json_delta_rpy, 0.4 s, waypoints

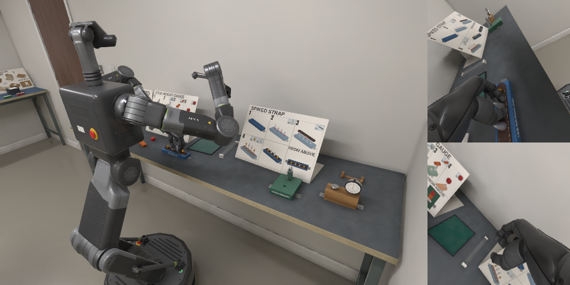R 478 -253 302, 0 1 -100, 97 25 0, 24, tips 15 27 124, 24 66 125, 7 66 125, -10 40 66, -21 39 59. L 352 -20 41, -1 1 -100, -31 95 1, 13, tips 15 -32 125, 24 -59 126, 6 -61 125, -10 -43 56, -22 -41 51. Base. Camera -498 -951 699, 70 55 -45, 58 -81 -7

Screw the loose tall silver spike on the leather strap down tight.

{"right": {"position": {"x": -0.1, "y": 0.8, "z": 0.2}, "thumb": {"thumb_x": 0.1, "thumb_y": 0.0, "thumb_z": 0.0}, "middle": {"middle_x": 0.0, "middle_y": 0.1, "middle_z": 0.0}, "ring": {"ring_x": -0.2, "ring_y": 0.2, "ring_z": -0.5}, "little": {"little_x": -0.5, "little_y": -0.1, "little_z": -0.3}}, "left": {"position": {"x": 1.6, "y": 0.1, "z": 0.9}, "rotation": {"roll": -0.4, "pitch": -0.6, "yaw": 30.7}, "grip": 0.24, "thumb": {"thumb_x": 0.0, "thumb_y": 4.4, "thumb_z": 0.0}, "index": {"index_x": 0.1, "index_y": -6.9, "index_z": -0.1}, "middle": {"middle_x": 0.0, "middle_y": -5.0, "middle_z": -0.1}, "ring": {"ring_x": 0.1, "ring_y": 2.4, "ring_z": 7.5}, "little": {"little_x": 1.2, "little_y": 2.3, "little_z": 6.6}}, "base": {"forward": -0.1, "left": 0.0, "turn_left": 0.0}}
